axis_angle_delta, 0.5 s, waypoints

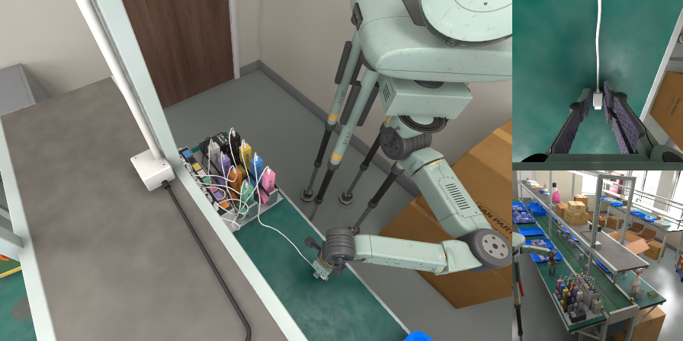R 582 -237 24, 0 0 -100, -75 67 0, 21. Base. Camera 831 -431 928, -57 -4 -82, -8 100 0

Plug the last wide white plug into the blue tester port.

position: -0.1 -0.1 -0.6; rotation: -0.98 0.17 -0.11 0.1; gripper: 0.0
base: 0.0 0.0 0.0
